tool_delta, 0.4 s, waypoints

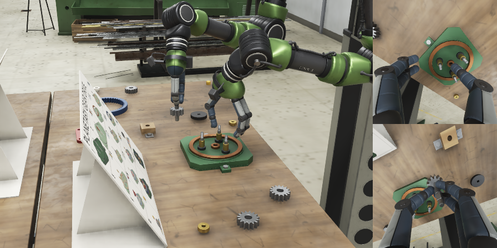R -27 483 1269, 1 100 9, 10 -9 99, 0, tips 0 -9 145, 12 10 147, -12 4 146. L 108 507 1127, 0 100 1, -77 -1 64, 63, tips 0 41 146, 12 -40 147, -12 -39 147. Base. Camera 622, 0 41 91, 100 0 0

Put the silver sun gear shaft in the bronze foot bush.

R388434479500499516500t500504498i500496499m500498499 L616383516501500493501t500501500i500500500m500500500 B500500500
